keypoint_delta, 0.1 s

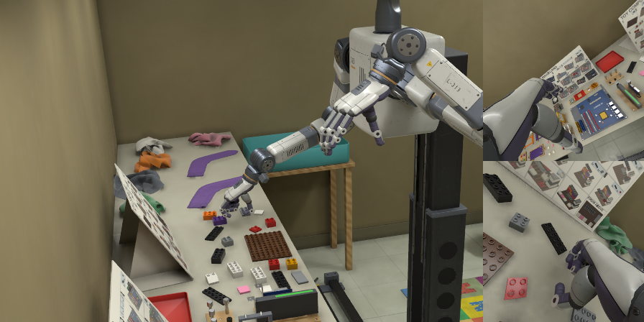R -78 916 1966, 0 100 0, -98 0 -19, 27, tips 17 18 106, 16 76 108, 6 44 74, -10 40 66, -21 39 59. L 203 411 1206, 0 100 0, 99 0 17, 96, tips 15 12 123, 21 -106 124, 4 -106 125, -13 -107 122, -28 -104 102. Base. Camera 948, -2 34 94, 100 7 0

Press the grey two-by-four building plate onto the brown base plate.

R500500501495500500504500502t500501500i500500501m500500501r500500500l500500500 B500500500
